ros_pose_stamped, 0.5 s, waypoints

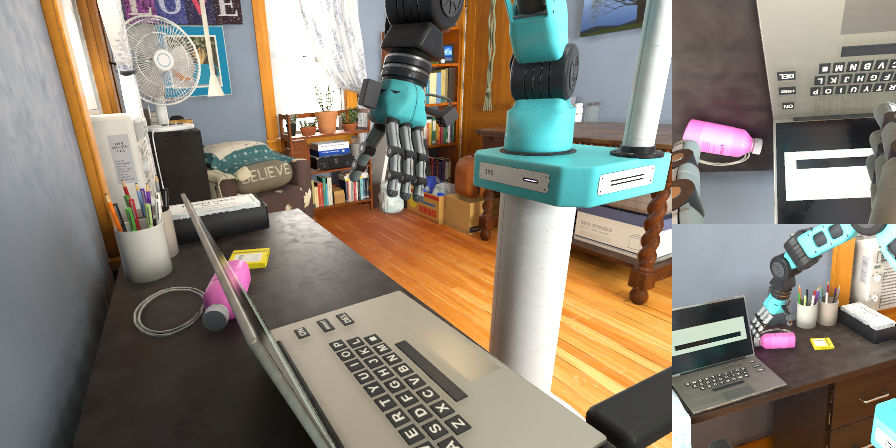R 570 224 199, 32 1 -95, -4 100 0, 106, tips 0 -64 122, 19 63 123, 0 63 123, -19 63 123. Camera 816 669 309, -36 -88 -32, -92 39 -6
pose: {position: {x: 0.5705, y: 0.2237, z: 0.1988}, orientation: {x: -0.022, y: 0.987, z: 0.003, w: 0.161}}
gripper: {position: 0.1059}
thumb: {thumb_x: 0.0000, thumb_y: -0.0640, thumb_z: 0.1218}
index: {index_x: 0.0193, index_y: 0.0628, index_z: 0.1232}
middle: {middle_x: 0.0000, middle_y: 0.0628, middle_z: 0.1233}
ring: {ring_x: -0.0193, ring_y: 0.0628, ring_z: 0.1232}

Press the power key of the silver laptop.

finished: true
